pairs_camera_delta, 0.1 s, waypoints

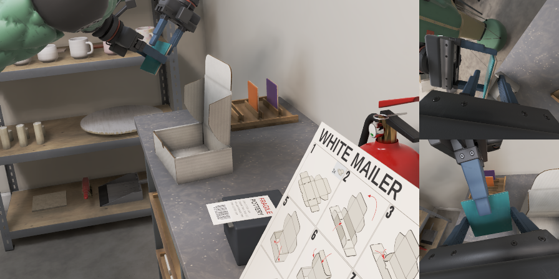R -148 -221 1432, 72 39 57, 51 27 -82, 90. L -128 -248 1437, -47 88 0, 72 39 58, 40. Base. Camera 1331, -7 -93 -36

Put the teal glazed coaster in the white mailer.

R: position x=-1 y=+0 z=+1 rotation rx=+0.1 ry=+0.0 rz=-0.1 grip=-10 | L: position x=+16 y=-28 z=+0 rotation rx=+0.1 ry=+0.3 rz=-0.5
